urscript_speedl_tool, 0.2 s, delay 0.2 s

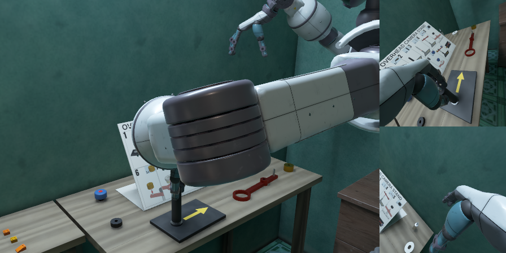R 245 159 1510, 0 100 0, -86 0 51, 119, tips 21 -14 152, 34 130 154, 9 130 155. L -35 498 940, 0 100 -1, -8 -1 -100, 23, tips 21 -37 153, 34 -80 155, 9 -81 154. Camera 627, 0 31 95, 100 -1 0

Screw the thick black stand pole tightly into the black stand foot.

speedl(in_tool([-0.001, 0.000, 0.000, 0.00, 0.00, 0.00]), a=5) # right
rq_move(0) # right
set_thumb([0.000, 0.000, 0.000]) # right
set_index([0.000, 0.000, 0.000]) # right
set_middle([0.000, 0.000, 0.000]) # right
speedl(in_tool([0.000, -0.001, 0.000, 0.01, 0.01, 1.57]), a=5) # left
rq_move(243) # left
set_thumb([-0.002, -0.009, 0.000]) # left
set_index([-0.004, 0.007, 0.001]) # left
set_middle([0.003, 0.005, 0.001]) # left
